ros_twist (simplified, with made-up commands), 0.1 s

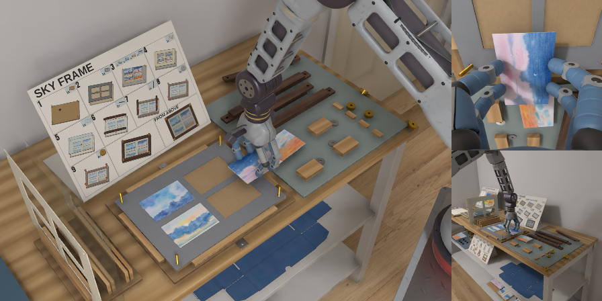R 709 -147 865, 0 0 -100, 94 -35 0, 55, tips 18 -36 146, 18 36 146, -18 36 146, -18 -38 146. Base. Camera 273 751 1919, 35 -60 -72, -86 -50 0

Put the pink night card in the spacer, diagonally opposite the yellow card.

twist: {linear: {x: 0.215, y: 0.153, z: -0.054}, angular: {x: 0.00, y: 0.00, z: 0.00}}
gripper: {position: 0.041}
thumb: {thumb_x: 0.000, thumb_y: 0.000, thumb_z: 0.000}
index: {index_x: 0.000, index_y: 0.000, index_z: 0.000}
middle: {middle_x: 0.000, middle_y: 0.000, middle_z: 0.000}
ring: {ring_x: 0.000, ring_y: 0.000, ring_z: 0.000}
cmd_vel: {linear: {x: 0.000, y: 0.000}, angular: {z: 0.00}}
